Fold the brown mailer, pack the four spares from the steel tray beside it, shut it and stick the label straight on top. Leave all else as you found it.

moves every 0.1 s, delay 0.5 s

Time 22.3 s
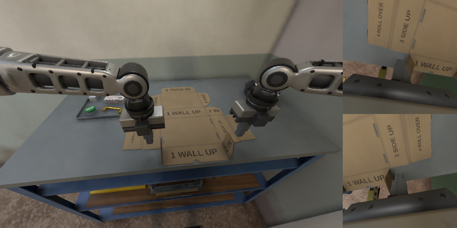C543 R561588320497600500599503510000e619522275 L481588311503600500599497510000e412520290

R506513551 L485512548
R503522547 L489521545
R500529540 L494529539
R499529524 L497529524e519518507
R499523509 L500523509e509509503
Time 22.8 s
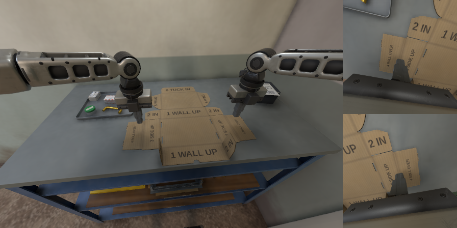C543 R567590346500600499599500510000e609521287 L469590336500600499599500510000e413524291

R500513501 L501513501e503503501
Le501501500
hold
hold
R496503500 L503503501
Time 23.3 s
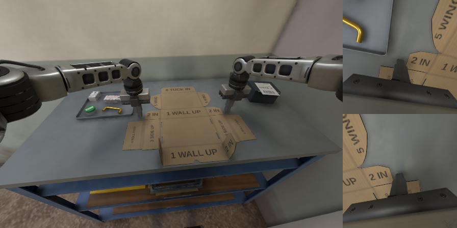C543 R568602365500600499599500510000e594528300 L464602354500600499599500510000e424533296

R492503501 L506502501
R488503501 L509502502
R488502500 L510502502
R492500500 L508500501
R496497500 L505496500
R498490500 L503490500
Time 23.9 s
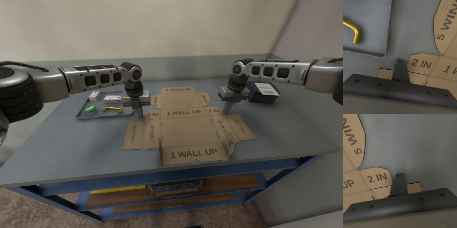C543 R568604365500600500600500510000e594530301 L464604355500600500599500510000e425534297

R496483499 L504483500
R493479499e499486499 L507479500
R490478499 L510478500
R486479499 L514479501
R486484499 L514483501
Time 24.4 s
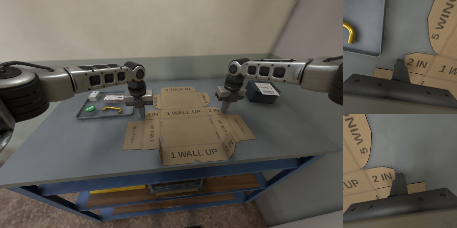C543 R564603365501600500599499510000e592529301 L467603355499600500599501510000e427534297

R497499500 L504498500
R509515501 L491515499
R515527501 L485527499
R513530501 L487530499
R505518500 L496518499
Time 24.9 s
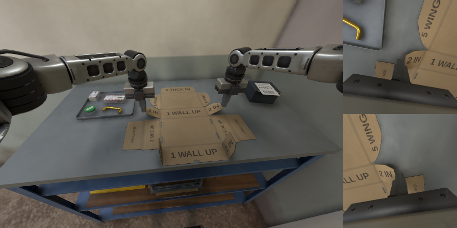C543 R561593365501600500600499510000e592524301 L470593356499600500599501510000e429529297

R496502499 L505502500
R490485499 L510485501
R489476499 L511476501e506486500
R485475499500500502500 L515474501500500498500e508484501
R482478498500500504500 L518478501500500496500
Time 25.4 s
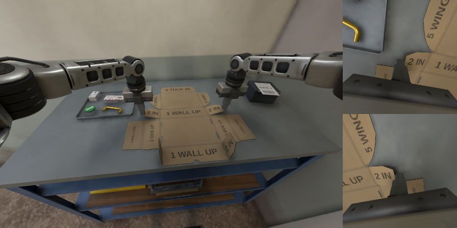C543 R565600365500600500599500510000e593528301 L467600355500600500599500510000e426533297

R477484498499500506500 L522484502501500494500
R474490498499500507500e495497502 L525491503501500493500
R472498497499500507500e494497502 L529497503501500493500
R470503497499500507500 L531503503501500493500
R470511497499500508500 L531511503501500492500
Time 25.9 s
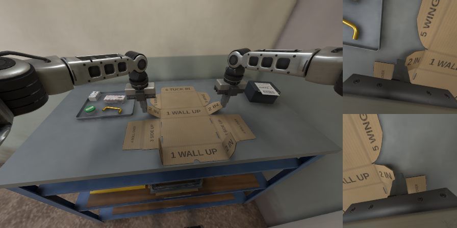C543 R560594365499600500599501510000e592525301 L471594356501600500599499510000e429529297

R471519497499500509500 L528519503500500491500
R475527498500500509500 L524527503501500492500
R481531499500500507500 L519531502501500493500
R490521499500500504500 L511521501
R499505500500500501500 L502505500
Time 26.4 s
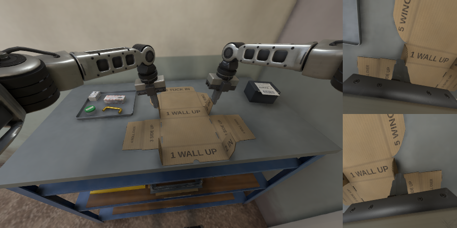C543 R546590363487599499599513510000e589524303 L485590357513599502599487510000e435530299

R499502500500500500510 L500502500
R500504500500500500505
R501501500500500500500
hold
R500500500
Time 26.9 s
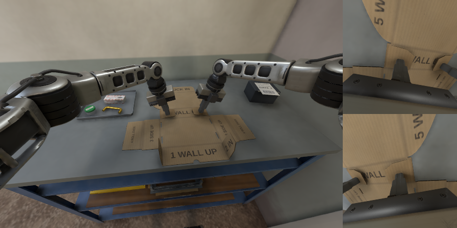C543 R535601362475597497596525510000e587531304 L496601358525597502596475510000e440538299

hold
R503496500500500499500 L497496500500500502500
R513481501500500494500 L487481499499500506500
R526468502501500489500 L475467497499500511500
R538469500501500486500 L463469493499500513500
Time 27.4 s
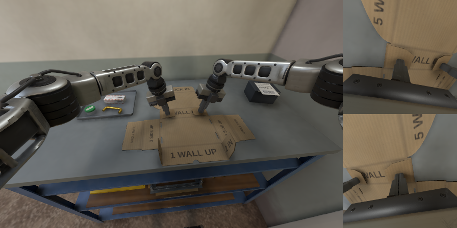C543 R535601362475597497596525510000e587532304 L496601358525597503596475510000e440539299

R547480496501500486500e514480490 L455480488498500514500
R550490491501500489500 L452491481498500511500e465483493
R549496486501500493500 L454496476499500508500e457486488
R547502480 L458501471e453491484
R544505476 L461505468
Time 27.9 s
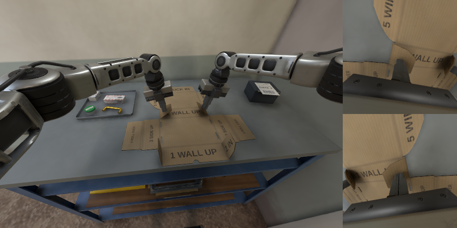C543 R541594363483599498598517510000e588527303 L491594357517599502598483510000e438534299

R543507475 L463506467
R541509474 L465509466
R534518472 L471518466
R525523474 L480524469
R513516484 L491516482
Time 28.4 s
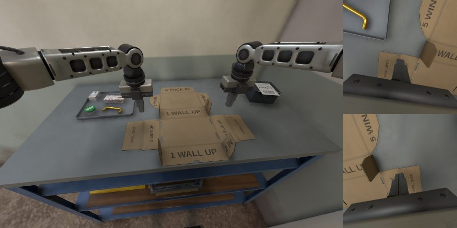C543 R566589357500600500599500510000e601521294 L467588347500600500599500510000e419525294

L497505494
R500500500
hold
R500503500 L500503500
R498515501 L501515500
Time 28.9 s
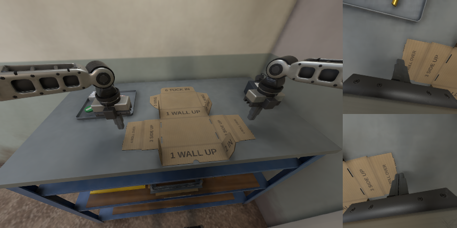C543 R586596343499600500599501510000e617526279 L451596329500600500599500510000e398528282

R495524501 L501524500e504508504
R493517500 L504517500500499500500
R494505499500500499500 L506505500
R495500499 L505499500
R496496499 L503495500
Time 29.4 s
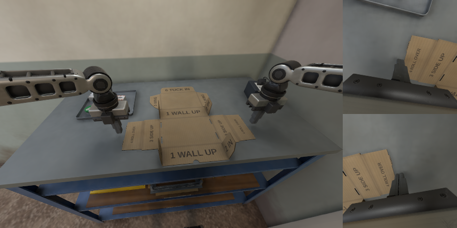C543 R587598342500600500599500510000e618526278 L450597327500600500599500510000e397528281

R496489499 L503488501
R495481500 L505481501
R491475500e499488499 L509475501
R485472499e498487500 L514471501
R479472498 L521472502
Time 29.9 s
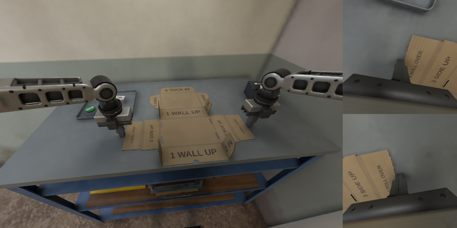C543 R585604342501600500599499510000e616528280 L451604327499600500599501511000e398531282

R479479498 L521479502
R494496500 L506496501
R511513501 L489513499
R519523501 L481523498
R517526501 L483525498e490508493
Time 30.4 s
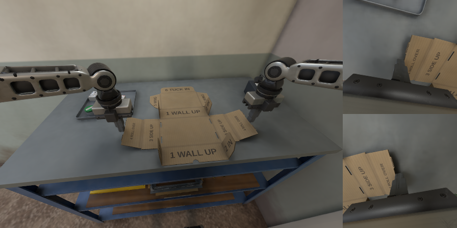C543 R582593341502600500599498510000e616524280 L454593328499600500599501511000e399526283

R512523501 L489523499
R505517501 L494518500
R498507500 L502508500
R492497499 L507496500
R489483499 L511483501
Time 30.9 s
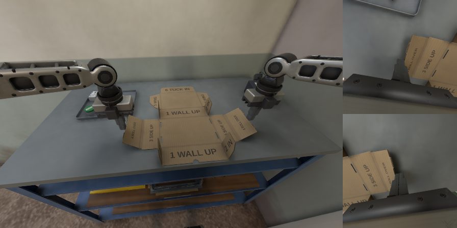C543 R582594341501600500599499510000e616524279 L454594328499600500599501511000e399527282

R486473499 L514474502
R479468498e495486504 L521468502
R472466498 L529465503
R463467497 L538466504
R456471495 L544471505e533484517
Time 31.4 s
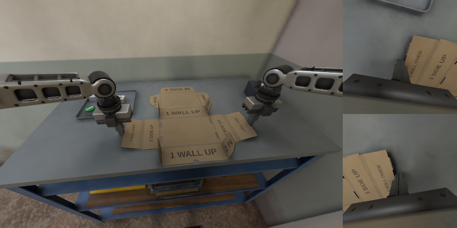C543 R584600341501600500599499510000e616527280 L452600327500600500599500511000e398529282

R452477495 L547477505e537486517
R452483495 L548483505e539491516
R451490495 L550490505e542496515
R460496496 L541496504e535498511
R498500500 L502500500
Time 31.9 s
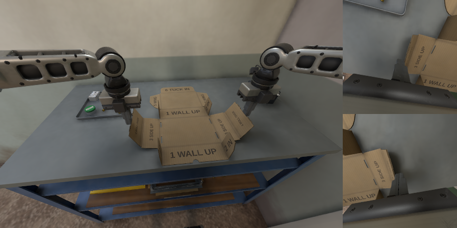C543 R572584340501600500599499510000e613520282 L464584329500600500599500511000e406522287

R537502504 L463502496
R554506505500500501500e527510477 L446506495
R552508505e523508478 L448508495
R544502505 L455503495
R534493503 L465493496
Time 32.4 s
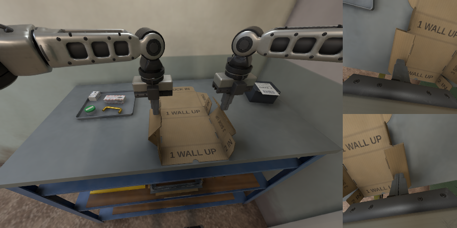C543 R547576338501600500599499510000e602514292 L489576331499600499599501511000e427517295

R517481502 L483480498
R504475501 L497475500e500486496
R499483500 L501483501
R499494500 L500494500
hold
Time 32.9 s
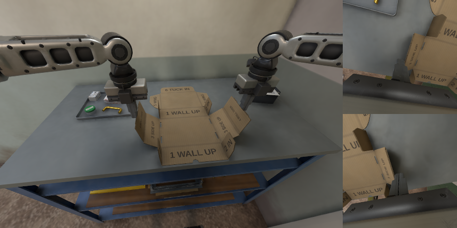C543 R570578340500600500599500510000e613518282 L466578329500600500599500511000e407519287

R500500500
L505501500500504500540
L522503501500516500540
L539505503500529500540
L546505504500534500540
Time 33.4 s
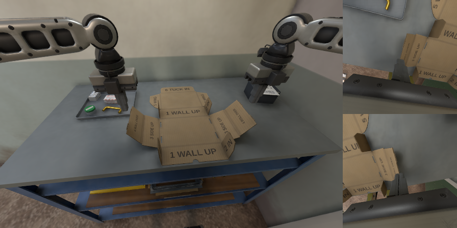C543 R574570340500600500599500510000e614516280 L462569329500600500599500511000e405515284

R499501495 L547506504500535499535
R493502477 L548510504502534497500e533506514
R489503459 L550513505504532494500e531508512
R487504450 L551516506505531491500e527514510
R485505449 L552518507505531489500
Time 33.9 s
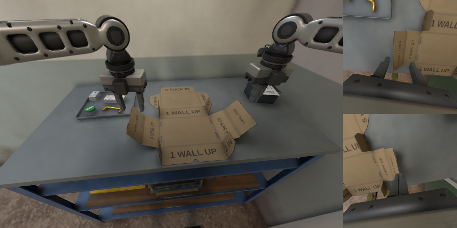C543 R574570340500600500599500510000e614516280 L471571329500600500599500489055e411516289

R482509451500500503500 L552519507505530489500
R478512454502500505500 L552520507506529489500
R473518459503501508500 L551522507507526488500
R470523464504501511500 L549526507508523487500
R472530472504500511500 L548529506508520485500e522526500
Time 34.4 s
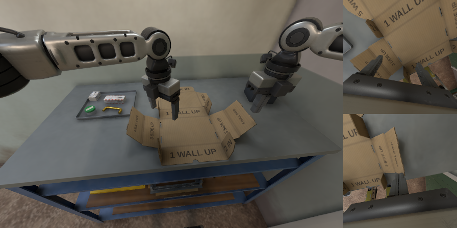C543 R570571326500600501599500510000e619518273 L497577332508600502574496433090e429521296

R477537481503500508500e503510496 L544531505508516486500
R486544494e499505507 L532532504506511489500
R493541504500500502500e495503513 L519530503504507493500
R497516509 L508519502502503496500
R499489510
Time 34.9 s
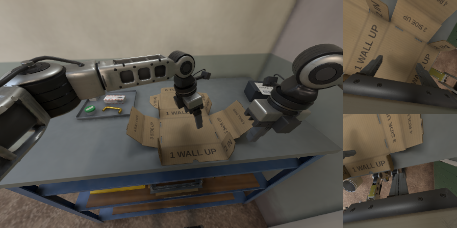C543 R558579303489599506599510510000e625525263 L524588335530595504530494405090e444534299

R499477514
R499478518
R499481523
R498484526
R497488529
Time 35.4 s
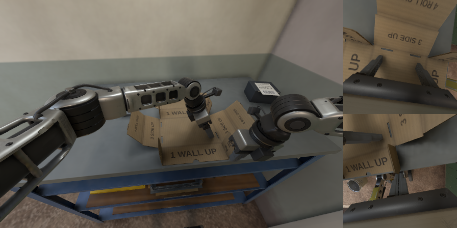C543 R551597300482598508598517510000e625528265 L539602337546588505511500401090e452546298

R497492532
R496498533e487491519
R495503532e487493519
R496506528e488497517
R498505525e489496514
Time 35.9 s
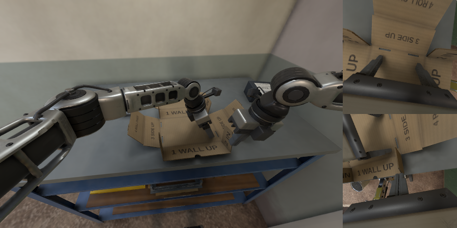C543 R550586309482598508598517510000e622524270 L540602338547588505511500401090e452546298

R500491529e490494512
R502479536e487492514
R500484542e482493519
R498494547e476495524
R496499550
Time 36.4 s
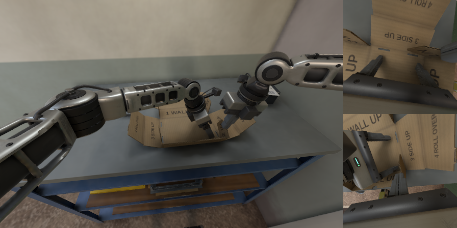C543 R547584324482598508598517510000e616521279 L540602338547588505511500401090e452546298

R496500550
R496501550
R496503549
R495510547
R495520542
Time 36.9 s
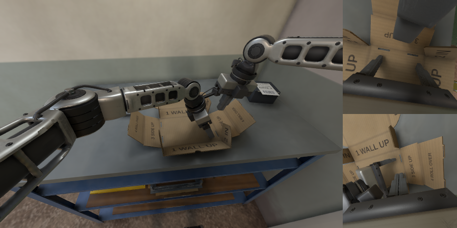C543 R547579344482598508598517510000e607517288 L540602337547588505511500401090e452546298

R496534527e470519516
R497540512
R500527504
R500510501
hold
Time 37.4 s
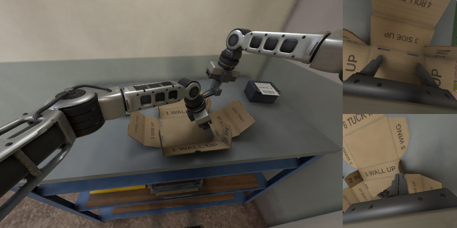C543 R544580370481598508598518510000e588521302 L540602337547588505511500401090e452546298

hold
R498509501500499500500 L499506499
R496515501500497500500
R497504497
R500487492
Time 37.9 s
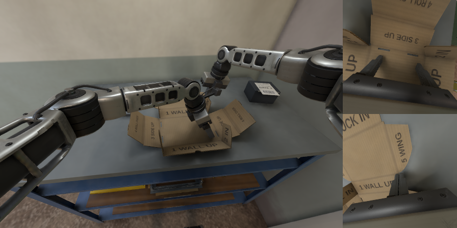C543 R543593378482598508598518510000e580529307 L540602337547588505511500401090e452546298

R502478487
R503478483
R503482479e521482488 L499507500
R504485476
R504491471
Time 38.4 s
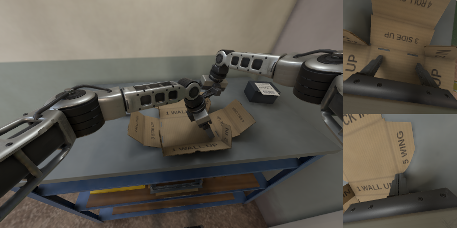C543 R542596377482598508598517513000e579531307 L540602337547588505511500401090e452546298

R504495469
R504501467
R504507467
R504512469
R504516473
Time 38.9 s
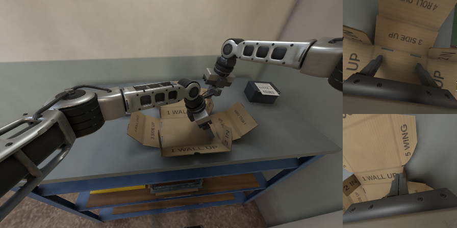C543 R543585369481598509598517513000e590522302 L540602337547588505510500401090e452546298

R504518478
R503517484e508501493 L498503501
R503514491 L491488502499499502500
L481471501499499504500
L471464496499499507500
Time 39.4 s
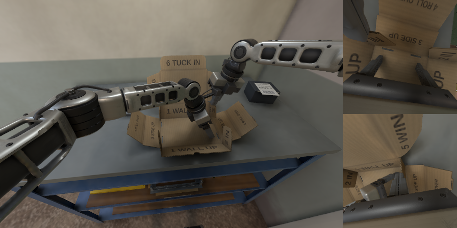C543 R545583353481598509598517513000e602520294 L540602337547588505510500401090e452546298

L464468488499499511500
L461472484498499513500
L460473482498498513500e476469498
R501508502 L460475481498498514500
L459477480498499514500
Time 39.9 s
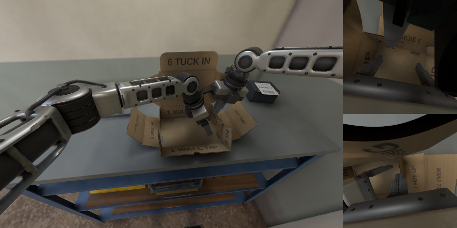C543 R545587346481598508598518513000e606520291 L536596337545589505511500401090e449542299

L458485477497499513500
L457494473497499513500
L457500470497500513500
L460502471498500512500e478489492
L475502482e486491494
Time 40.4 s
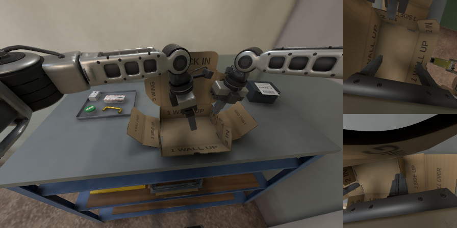C543 R545587346481598508598518513000e606520291 L516580329525597504513501401090e436527299

L491502494499500503500
hold
hold
L499512502499501500500
L499525504500502500500
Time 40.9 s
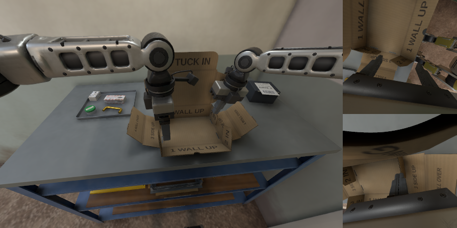C543 R545587346481598508598518513000e606520291 L494576314502600501514500401090e423520295

L499531506500502500500
L500527507500502500500
L499512511
L498497516
L498491520
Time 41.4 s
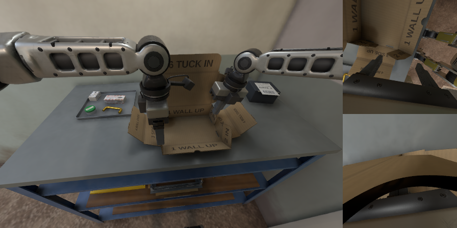C543 R545588346481598508598518513000e606520291 L491578312500600500513500401090e422520294

L499492521
L499495522
L499498523
L500501523e510500503
L500504522e510500503
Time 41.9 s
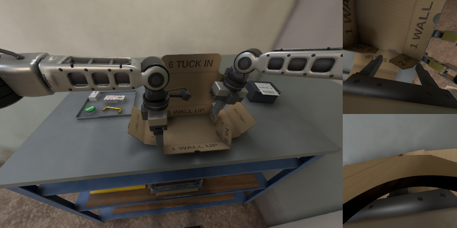C543 R545588346481598508598518513000e606520291 L491587317500600500510500401090e423526295

L500508517
L501512511501500500485
L502514507
R502501500 L502515504501500500489
R508486500502500499500 L502515501
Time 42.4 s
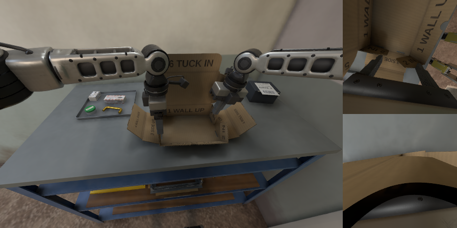C543 R545588346481598508598517513000e606520291 L490584329500600499510499401091e426525297

R517471500507501498500 L501514499501500500489
R529467499514503498500
R539473498519504497500
R545481499522504496500
R547487501523503495500
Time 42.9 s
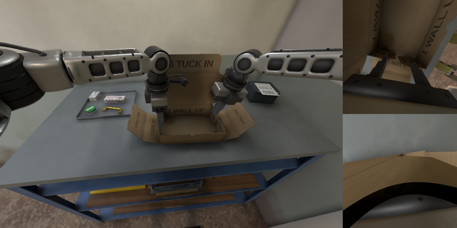C543 R546588346481598508598517513000e606520291 L490587335500600499510499401063e429527297

R548497504523503495500
R544505506521502495500
R528506504513501497500
hold
hold
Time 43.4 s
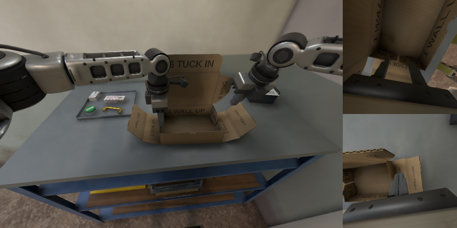C543 R562574345487593536599509512000e619521274 L491588335500600500510500401052e429528298

hold
hold
hold
R500501502
hold
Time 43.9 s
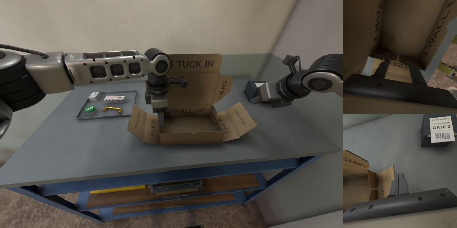C543 R580574346493579561599500510000e628530256 L491588335500600500510500401052e429528298

hold
hold
R500522497500503500500
R499540494500505500500
R492532494500504500500
R482509497
